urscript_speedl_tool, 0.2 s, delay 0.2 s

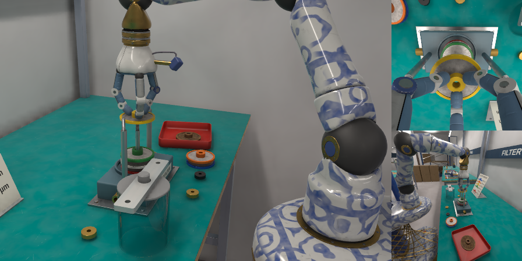R -120 282 827, 0 100 0, -69 0 -72, 21, tips 0 -19 145, 16 9 145, -16 9 145. Base. Camera 475, 2 36 93, 100 -5 0

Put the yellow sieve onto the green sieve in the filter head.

speedl(in_tool([-0.001, -0.001, 0.067, 0.00, 0.00, 0.00]), a=5)
rq_move(243)
set_thumb([0.000, 0.000, 0.000])
set_index([0.000, 0.000, 0.000])
set_middle([0.000, 0.000, 0.000])
set_base([0.000, 0.000, 0.00])
